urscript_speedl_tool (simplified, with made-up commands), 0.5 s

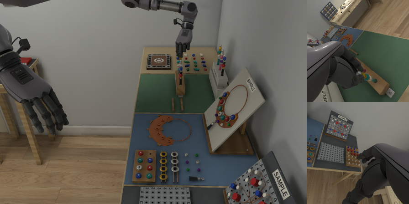R -275 403 551, 0 100 0, 87 0 -49, 96, tips 15 -12 123, 26 105 124, 5 106 125, -16 106 122, -40 102 103. L 140 619 1401, 2 100 0, 40 -1 92, 5, tips 14 -36 124, 21 -56 126, 5 -56 125, -12 -43 56, -28 -40 51. Base. Camera 777, -1 55 83, 100 1 0

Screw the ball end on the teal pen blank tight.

right: speedl(in_tool([0.000, 0.000, 0.000, 0.00, 0.00, 0.00]), a=5)
right: rq_move(0)
right: set_thumb([0.000, 0.000, 0.000])
right: set_index([0.000, 0.000, 0.000])
right: set_middle([0.000, 0.000, 0.000])
right: set_ring([0.000, 0.000, 0.000])
right: set_little([0.000, 0.000, 0.000])
left: speedl(in_tool([-0.001, -0.002, -0.003, 0.01, 0.00, 0.74]), a=5)
left: rq_move(255)
left: set_thumb([0.000, 0.000, 0.000])
left: set_index([0.000, 0.000, 0.000])
left: set_middle([0.000, 0.000, 0.000])
left: set_ring([0.000, 0.000, 0.000])
left: set_little([0.000, 0.000, 0.000])
set_base([0.000, 0.000, 0.000])
